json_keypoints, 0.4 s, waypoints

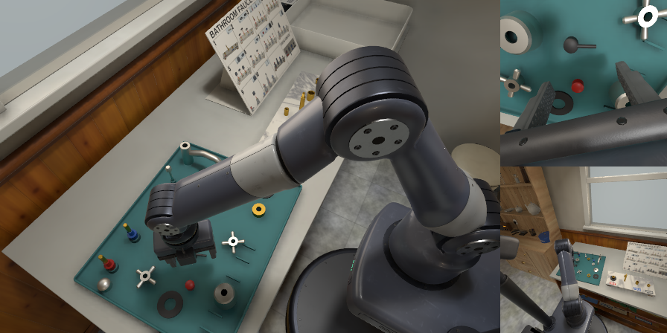R 493 265 82, 0 -1 -100, -73 -68 0, 78. Base. Camera 250 404 749, 31 -50 -81, -86 -51 -2
{"arm": {"points": [492.6, 265.5, 201.6, 528.3, 298.2, 81.4, 456.8, 231.6, 81.8]}, "base": [0.0, 0.0, 0.000]}

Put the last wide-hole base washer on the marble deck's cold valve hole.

{"arm": {"points": [497.9, 356.9, 177.0, 537.7, 385.2, 57.0, 457.4, 329.4, 57.0]}}
